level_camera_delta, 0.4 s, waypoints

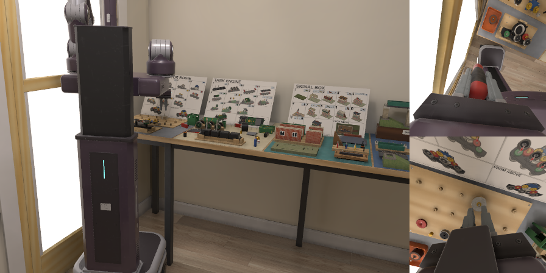R -249 436 2289, -1 98 18, 100 0 9, 18. L -602 149 1946, 0 100 -1, 98 0 -22, 30. Base. Camera 507, 1 26 97, 100 -3 0

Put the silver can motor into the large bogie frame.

R504504504501501500501 L499500500500502500491 B500501500
